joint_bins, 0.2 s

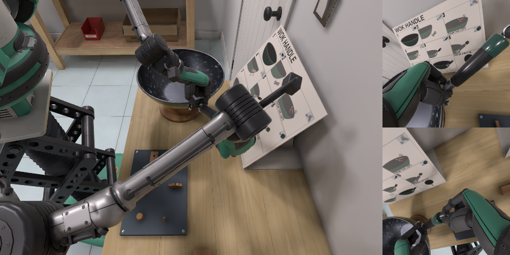R joints 55 65 -40 89 94 -86 92, 515 -300 231, -3 86 -52, 34 -48 -81, 0, tips 14 44 123, 21 48 123, 7 45 63, -10 43 56, -22 42 51. L joints 105 -1 -114 86 61 -62 112, 501 -154 152, 4 -21 -98, -99 -11 -1, 0, tips 16 -39 123, 17 -55 125, 6 -45 63, -10 -44 55, -22 -42 50. Torso joints 302. Base. Camera 341 -603 646, 17 60 -78, 96 -29 -1

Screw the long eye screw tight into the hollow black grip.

159 102 107 88 130 77 182 1 128 128 128 128 128 128 128 128 127 128 128 128 128 128 128 128 128 128 128 128 128 128 0 128 128 128 128 128 128 128 128 128 128 128 128 128 128 128 128 128 128 128
